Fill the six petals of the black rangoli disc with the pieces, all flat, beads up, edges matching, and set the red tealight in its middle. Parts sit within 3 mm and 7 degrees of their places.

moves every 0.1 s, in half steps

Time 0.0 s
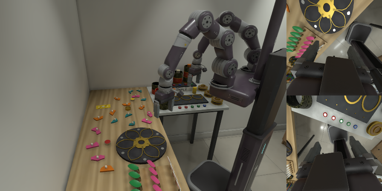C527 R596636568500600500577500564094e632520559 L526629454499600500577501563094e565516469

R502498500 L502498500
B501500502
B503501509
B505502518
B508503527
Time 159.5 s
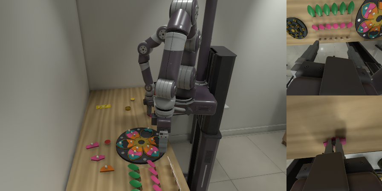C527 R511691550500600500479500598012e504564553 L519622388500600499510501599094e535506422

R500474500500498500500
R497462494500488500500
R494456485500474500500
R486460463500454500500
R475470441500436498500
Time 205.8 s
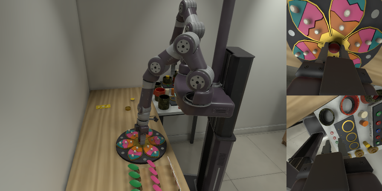C527 R558621586500600499510501600026e567504551 L495688466491600495471503596037e519564459

L502502498498500500508
hold
hold
hold
L502502500502502498500
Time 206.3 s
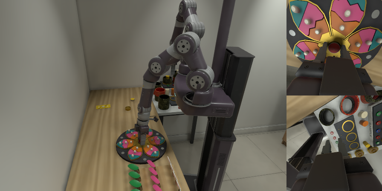C527 R558621586500600499510501600026e567504551 L496687465491599494471503596044e520564459

L502494502505502491500
L504484504508500485500
L502466500509500487510
L501440490
L501416476
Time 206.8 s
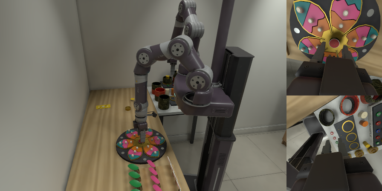C527 R557621587500600499510501600026e567504551 L496680465500600500472500596055e506554461

L503402455
L503400437
L500408430
L498422432
L497436442
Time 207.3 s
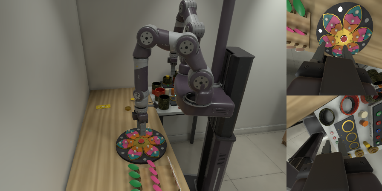C527 R558621586500600499510501600026e567504551 L496654449499600500472499596055e506530448

L497452454
L498468470
L500480482
hold
hold
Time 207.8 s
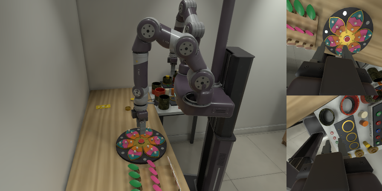C527 R558621586500600499510501600026e567504551 L496648443499600500472500596055e506522442

hold
hold
hold
L498498498
hold
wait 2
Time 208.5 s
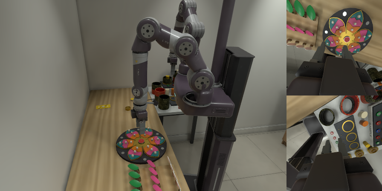C527 R557621586500600499510501600026e567504551 L495648443500600499472500596055e506522442

hold
hold
hold
hold
hold
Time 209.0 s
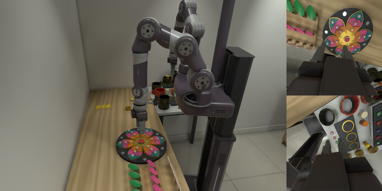C527 R557621586500600499510501600026e567504551 L495648443499600499472500596055e506522442

hold
hold
hold
hold
hold
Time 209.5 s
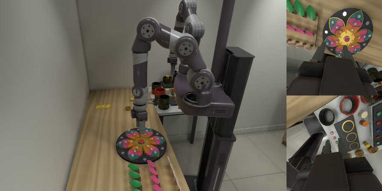C527 R557621586500600499510501600026e567504551 L495648443499600499472500596055e506522442

done
